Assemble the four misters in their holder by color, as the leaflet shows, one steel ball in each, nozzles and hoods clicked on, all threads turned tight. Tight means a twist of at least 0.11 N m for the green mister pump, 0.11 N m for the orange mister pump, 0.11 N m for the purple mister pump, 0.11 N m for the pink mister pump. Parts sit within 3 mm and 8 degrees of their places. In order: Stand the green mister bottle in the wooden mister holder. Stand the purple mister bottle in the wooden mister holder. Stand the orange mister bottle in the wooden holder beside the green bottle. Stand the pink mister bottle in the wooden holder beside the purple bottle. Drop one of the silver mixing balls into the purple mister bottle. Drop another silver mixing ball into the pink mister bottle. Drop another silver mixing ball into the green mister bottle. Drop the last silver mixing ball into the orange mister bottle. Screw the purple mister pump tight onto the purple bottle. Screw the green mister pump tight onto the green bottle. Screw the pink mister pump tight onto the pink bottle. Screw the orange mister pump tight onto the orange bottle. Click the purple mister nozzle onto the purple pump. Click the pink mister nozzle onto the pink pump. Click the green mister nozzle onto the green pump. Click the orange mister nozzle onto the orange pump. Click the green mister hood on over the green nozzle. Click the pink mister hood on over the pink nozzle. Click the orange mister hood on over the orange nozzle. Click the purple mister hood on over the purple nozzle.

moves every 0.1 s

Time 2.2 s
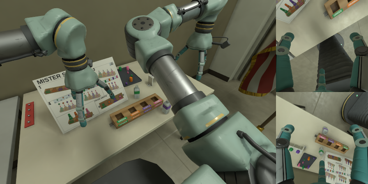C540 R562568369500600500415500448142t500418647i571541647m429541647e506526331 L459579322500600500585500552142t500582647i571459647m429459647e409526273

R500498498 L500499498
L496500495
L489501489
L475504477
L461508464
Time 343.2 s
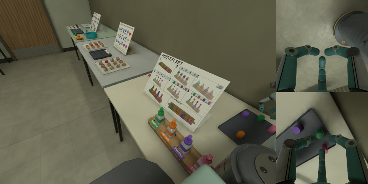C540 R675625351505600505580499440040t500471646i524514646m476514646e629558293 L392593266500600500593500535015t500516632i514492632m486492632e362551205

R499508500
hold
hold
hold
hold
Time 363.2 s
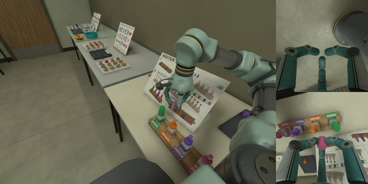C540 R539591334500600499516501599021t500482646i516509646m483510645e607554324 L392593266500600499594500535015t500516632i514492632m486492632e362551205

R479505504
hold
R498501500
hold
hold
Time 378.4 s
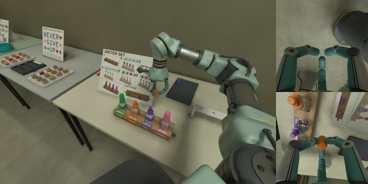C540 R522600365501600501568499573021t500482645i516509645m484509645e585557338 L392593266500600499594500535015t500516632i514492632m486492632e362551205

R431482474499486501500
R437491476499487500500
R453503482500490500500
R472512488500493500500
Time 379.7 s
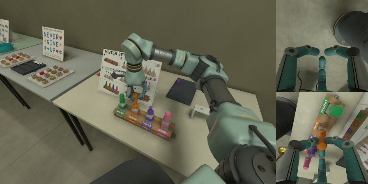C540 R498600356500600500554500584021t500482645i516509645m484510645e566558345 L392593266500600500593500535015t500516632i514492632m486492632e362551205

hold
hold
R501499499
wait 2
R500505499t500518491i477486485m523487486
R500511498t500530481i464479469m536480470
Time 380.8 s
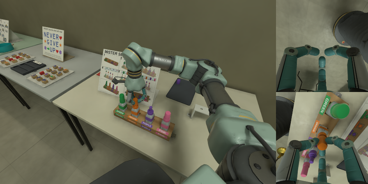C540 R498608356501600500554500584018t500484645i516509645m485509645e566563345 L392593266500600500594500535015t500516632i514492632m486492632e362551205

R501519499m537477466
R501517499t500532478i461478463m538477464
R501517500t500533476i460477462m540476461
Rt500534475i459476460m541475459
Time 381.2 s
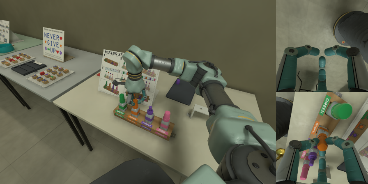C540 R498610357500600501554499584018t500484644i515509644m485510644e566565346 L392593267500600500593500535015t500516632i514492632m486492632e362551206

R501509500t500535474i458476458m541475457
R501502500t500535473i458475457m542474456e498505500
R501495500
R501490500i458475456
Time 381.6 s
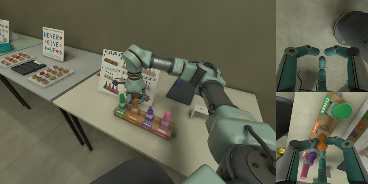C540 R498609356500600500554500584018t500484644i516509644m485510645e566565345 L392593267500600500594500535015t500516632i514492632m486492632e362551206

R501490500
hold
R501494498
hold
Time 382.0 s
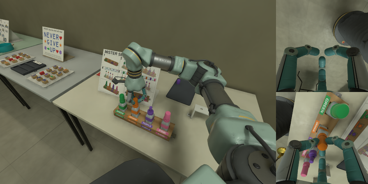C540 R498607356500600500554500584018t500484644i516509644m485510645e566564345 L392593266500600500594500535015t500516632i514492632m486492632e362551205

hold
hold
hold
hold
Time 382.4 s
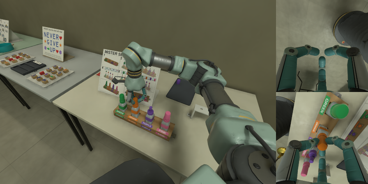C540 R498607356500600500554500584018t500484644i516509644m485510645e566563344 L392593266500600500593500535015t500516632i514492632m486492632e363551205

hold
hold
R501504499
R501508499i458476457
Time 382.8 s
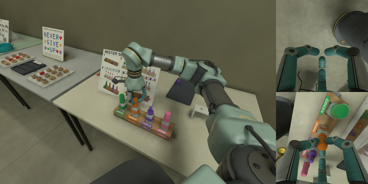C540 R498608356500600500554500584018t500484644i516509644m485510645e566564345 L392593266500600500594500535015t500516632i514492632m486492632e362551205

R501508499
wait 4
Rt500528481i465480470m535479470
Rt500510495i486492493m514492493
Rt500499500i500500501m500500501
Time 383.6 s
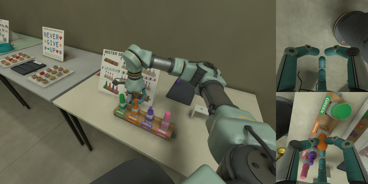C540 R498609356500600500554500584019t500483644i516509645m485510645e566565344 L392593266500600500593500535015t500516632i514492632m486492632e362551205

Rt500498500i501501500m499501500
Rt500498500i502501500m498501500
Rt500497499i503502499m498502499
Rt500493501i505503500m494503500
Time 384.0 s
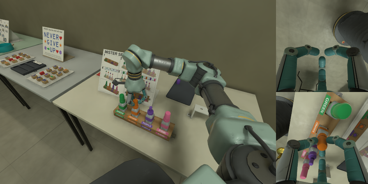C540 R498609356500600500554500584025t500480644i519511645m482511645e566565344 L392593266500600500593500535015t500516632i514492632m486492632e362551205

Rt500493502i505503501m494503501
hold
hold
R501497499i501501501
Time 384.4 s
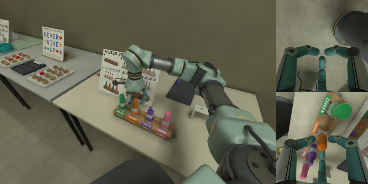C540 R498609356500600500554500584038t500473646i523513646m477514646e566565344 L392593266500600500594500535015t500516632i514492632m486492632e362551205

R501491499t500499500m499500500
R502482499
R505465496500499500500
R510452492500498500500
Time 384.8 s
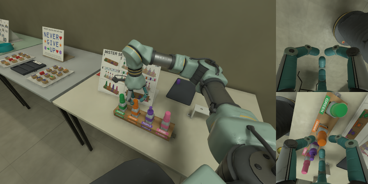C540 R499603355500600500554500584039t500472646i524514647m476514646e566562344 L392593266500600500593500535015t500516632i514492632m486492632e362551205

R522449483500497500500
R533458474500496500500
R540475469500497500500
R539491470500497500500e533501489
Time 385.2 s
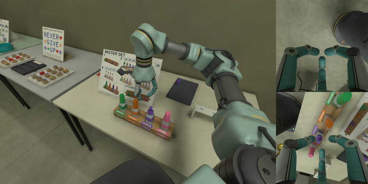C540 R509591348500600501551499586039t500472646i524514647m476514646e574553343 L392593266500600500594500535015t500516632i514492632m486492632e363551205

R531504476
R521510484
R512509491
hold
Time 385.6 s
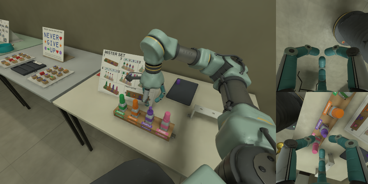C540 R516594343500600500550499587039t500472646i524514647m476514646e582556340 L392594266500600500593500535015t500516632i514492632m486492632e362551205

hold
hold
B500500501
R500499499 B502498508
B507495521
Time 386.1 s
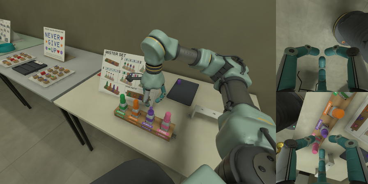C540 R516594343500600500550499587039t500472646i524514647m476514646e583557339 L392593266500600500594500535015t500516632i514492632m486492632e362551206

B513490537
B518487552
B521484564
B524482573
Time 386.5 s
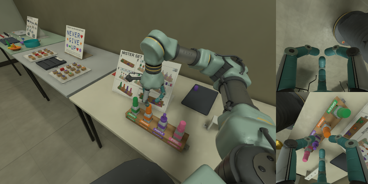C540 R515594343500600500550500587039t500472646i524514647m476514646e585557336 L392594267500600499594500535015t500516632i514492632m486492632e362551207

B526481578
B527481579
B526482577
B524483571
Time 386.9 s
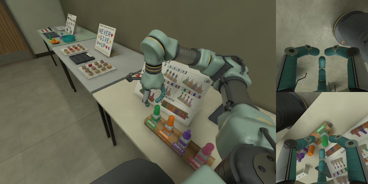C540 R516594342500600500550500587039t500472646i524514647m476514646e585557336 L392594266500600500593500535015t500516632i514492632m486492632e362551207

B520485563
B516488550
B511491536
B507495519
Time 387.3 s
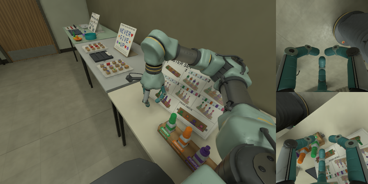C540 R516594342501600500550500587039t500472646i524514647m476514646e583556338 L392593266500600500593500535015t500516632i514492632m486492632e362551205

hold
hold
hold
hold
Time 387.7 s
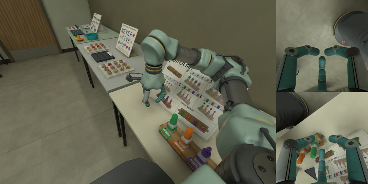C540 R516594342500600500550499587039t500472646i524514647m476514646e582556340 L392593266500600500593500535015t500516632i514492632m486492632e362551205

hold
R500498500t500499500i501500500m499500500
R501490499500502500500
R503478498500505500500
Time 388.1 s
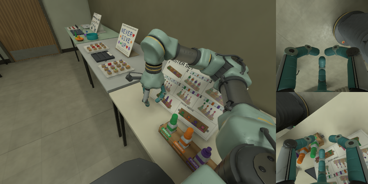C540 R516593342500600500550500586041t500471646i525514647m475514646e582556339 L392594266500600500594500535015t500516632i514492632m486492632e362551205

R513463495500510500500
R527454490500514500500
R548463484500518500500e542477477
R566480479500519500500e559489465
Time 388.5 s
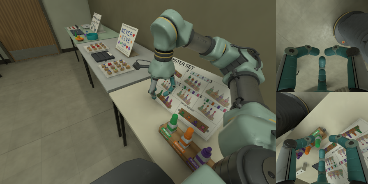C540 R525580340500600500563499578041t500471646i525514647m475514646e588549337 L392594266500600500594500535015t500516632i514492632m486492632e363551205

R578496476500520500500e570503454
R582503474500520500500
R582506474500520500500
R581507473500520499500
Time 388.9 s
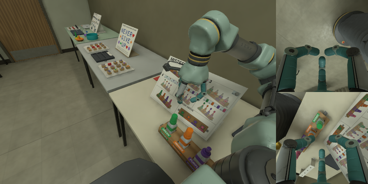C540 R551581332500600501579500561041t500471646i525514647m475514646e611551320 L392593266500600500593500535015t500516632i514492632m486492632e362551205

R581506474500520499500
R581506473499520499500e552510415
R582507474499520500500e546499406
R582507476499520500500e538486400
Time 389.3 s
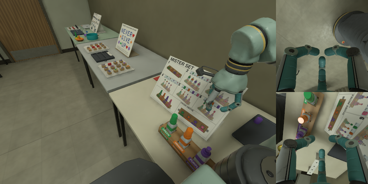C540 R577584324500600500591501542041t500471646i525514647m475514646e629554293 L392593266500600500594500535015t500516632i514492632m486492632e362551205

R583506480500520499500e526482406
R583507486501520499500e516486417
R583508497501520499500e508490437
R582511509501520499500e503494461
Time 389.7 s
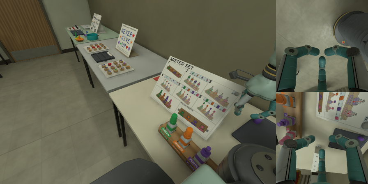C540 R604587321500600500598500521041t500471646i525514647m475514646e637550264 L392593267500600500593500535015t500516632i514492632m486492632e362551206

R579513523500520499500e501497486
R575515534500520499500e499498509
R573516540500520499500e498499524
R572516542500520499500e497501532
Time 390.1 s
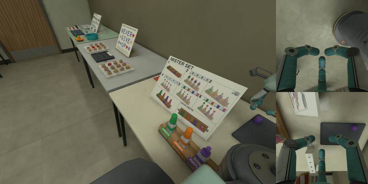C540 R629592331500600499600500498041t500471646i525514647m475514646e636548262 L392593267500600500593500535015t500516632i514492632m486492632e362551206

R573516540500519499500e496504539
R573516538501519499500
R570516533501518499500
R566516530501518499500
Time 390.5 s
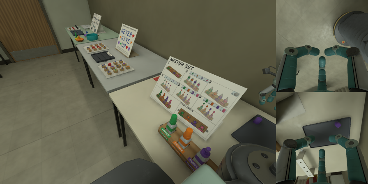C540 R653598343499600500597501477041t500471646i525514647m475514646e635550274 L392594267500600500594500535015t500516632i514492632m486492632e362551205

R558524526500514499500
R550539522500510499500
R536556517
R521566511e489527530 Le500500502
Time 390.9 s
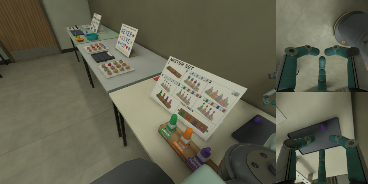C540 R669612349499600499594500466041t500471646i525514647m475514646e630553290 L392594267500600500593500535015t500516632i514492632m486492632e362551205

R508564506
R501552502
R499534500501500499500
R499517500
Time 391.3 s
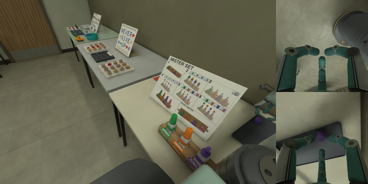C540 R670628350500600499594500466041t500471646i525514647m475514646e628559295 L392593266500600500593500535015t500516632i514492632m486492632e362551205

hold
hold
hold
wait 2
R499498498
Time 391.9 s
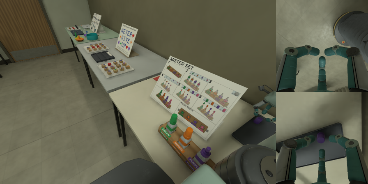C540 R670629351500600500594499466041t500471646i525514647m475514646e628560295 L392594266500600500593500535015t500516632i514492632m486492632e362551205

R498498498
R498498497
hold
hold
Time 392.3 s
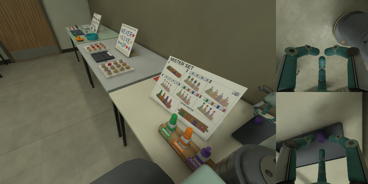C540 R670629350501600500594499466041t500471646i525514647m475514646e628560294 L392594266500600500593500535015t500516632i514492632m486492632e362551205

hold
R499507498
R498515497
R498521498
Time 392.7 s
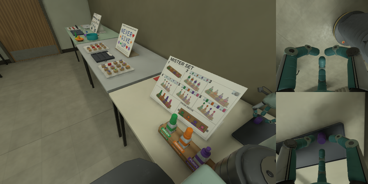C540 R670632350500600500594499466041t500471646i525514647m475514646e629560294 L392594267500600500593500535015t500516632i514492632m486492632e362551205

R498521498
R499514499
hold
hold
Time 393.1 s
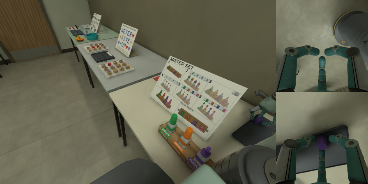C540 R669637350500600500594499466041t500471646i525514647m475514646e628562295 L392594266500600500594500535015t500516632i514492632m486492632e362551205

hold
hold
Rt500508500i492496500m507496500
Rt500511500i490494500m510495500
Rt500501500i497498499m502499500
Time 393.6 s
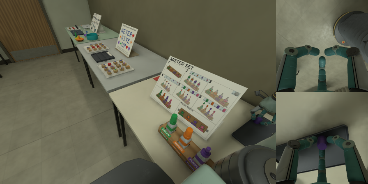C540 R669637350500600500594499466026t500479646i518510647m481511647e628562295 L392594266500600500593500535015t500516632i514492632m486492632e362551205

Rt500505498i492496496m507496497
Rt500501500i498499500m501499500
Rt500506499i494497498m506496498
Rt500509497i490494496m510494496
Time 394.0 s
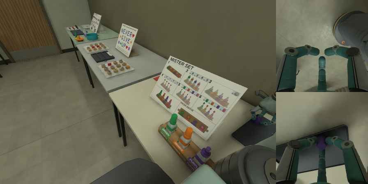C540 R669637350500600500594499466023t500480646i516509646m483510646e628562295 L392594266500600500593500535015t500516632i514492632m486492632e362551205

Rt500511495i487492493m514492493
R499495498
R498489497m512493494
R492483492500497500500t500509496i487493493
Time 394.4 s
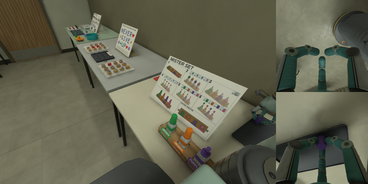C540 R669636350500600500594499466021t500481646i516509646m484510646e628561295 L392594266500600500593500535015t500516632i514492632m486492632e362551205

R483477483500492500500e516495462
R474472474500488500500
R467470466500485500500
R461470460500483500500
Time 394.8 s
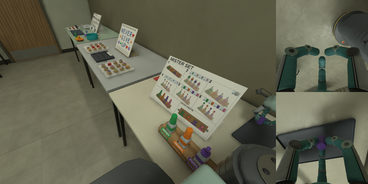C540 R661627342501600500598499478021t500481646i515509646m484510646e634559280 L392593266500600500594500535015t500516632i514492632m486492632e362551205

R454471455500480500500e511484436
R448471451500478501500e508486437
R442470447500476501500e503485438
R438469446500475501500e500482441
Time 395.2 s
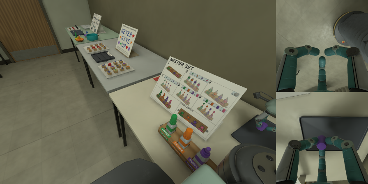C540 R645619327501600500600499503021t500481646i515509646m484510646e637554259 L392594267500600500593500535015t500516632i514492632m486492632e362551205

R436470446500475501500e497483445
R432469450499475501500e495481455
R428471459499475501500e495483470
R423474470499474501500e497488488
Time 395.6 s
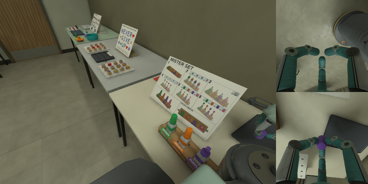C540 R623609312502600501595498530021t500481646i515509646m484510646e636548243 L392594267500600500594500535015t500516632i514492632m486492632e362551206

R419476486499474501500e501492512
R417479500499474502500e503497539
R417483515499475502500e504500564
R419486526499475502500e500504585
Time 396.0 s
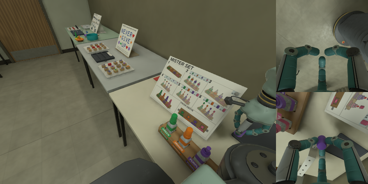C540 R597602312501600501583498556021t500481646i515509646m484510646e636546251 L392594267500600500593500535015t500516632i514492632m486492632e362551206

R421487535499475501500e493507601
R422488538499474501500i486494493e483510608
R420488536500475501500e471515611
R418488531500475501500e459521610
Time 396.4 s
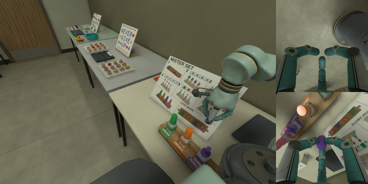C540 R571598324501600500564499577021t500481646i515509646m484510646e632548284 L392594267500600499594500535015t500516632i514492632m486492632e362551205

R417487527500475501500
R418487527500475501500
R419487529500475501500
R423488529500476501500
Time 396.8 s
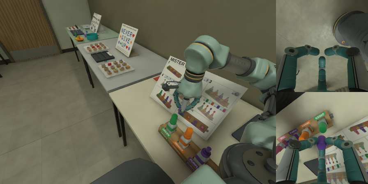C540 R545595333500600500540500592021t500481646i515509646m484510646e614557317 L392594266500600500594500535015t500516632i514492632m486492632e362551205

R430489527501478500500
R438490524501481500500
R446493521501483500500e446493535
R453497519500487500500e455490525 Le500500501
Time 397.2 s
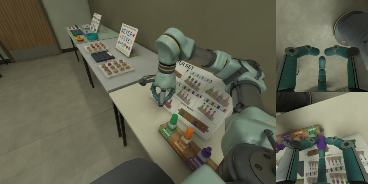C540 R525592341501600500519500598021t500481646i515509646m484510646e592558334 L392594266500600500593500535015t500516632i514492632m486492632e362551205

R463503515
R474506511
R486505505501499501500
hold
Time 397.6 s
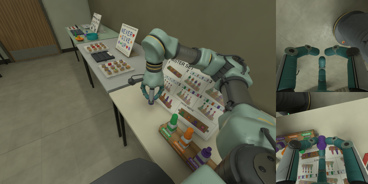C540 R517594345501600500515500599021t500481646i515509646m484510646e583556339 L392594266500600500593500535015t500516632i514492632m486492632e363551205

hold
hold
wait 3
R501499500
hold
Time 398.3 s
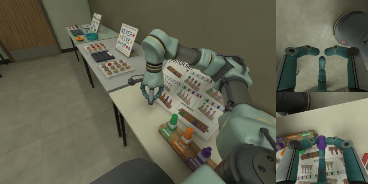C540 R516594345500600501514499599021t500481646i515509646m484510646e583557339 L392594266500600500593500535015t500516632i514492632m486492632e362551205

hold
hold
R501499499
B498502494
B494505482
